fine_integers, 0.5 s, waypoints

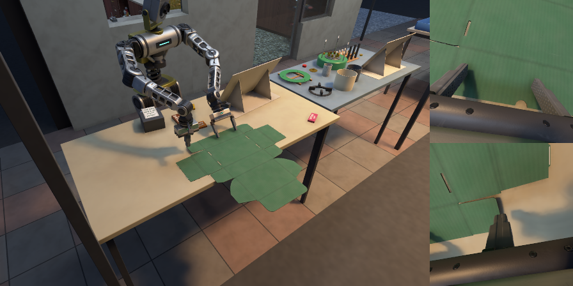R 572 -301 51, 0 0 -100, -29 -96 0, 0. L 632 -61 18, 61 -18 -77, -28 -96 0, 110. Base. Camera 1346 -999 881, -51 59 -62, 76 64 -1
57218,-30124,5106,31035,-4595,14,0,63240,-6051,1841,28374,-4099,10224,11000,0,0,0

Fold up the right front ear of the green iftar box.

56832,-31658,2233,31056,-4603,8,65,63205,-6073,1554,28390,-4078,10145,11000,1,-3,-2
